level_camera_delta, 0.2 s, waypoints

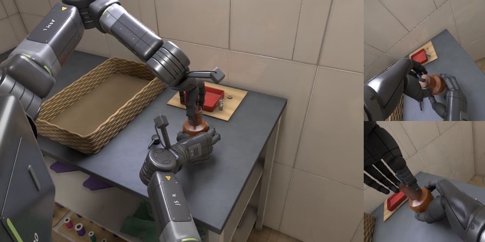R -1 579 663, -8 41 91, 100 0 8, 64, tips 16 8 124, 25 87 125, 6 88 125, -10 43 56, -22 42 51. L 1 500 665, 0 100 0, -35 0 -94, 42, tips 16 -18 124, 22 -74 126, 4 -74 126, -12 -68 122, -28 -70 109. Base. Camera 1472, -4 63 78, 100 7 0

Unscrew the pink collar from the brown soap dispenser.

R502505500498501500486t502548487i498475497m499474494r501499500l501499500 L498500499500597500505t499502500i499498499m500497500r500491500l500491500 B500500500
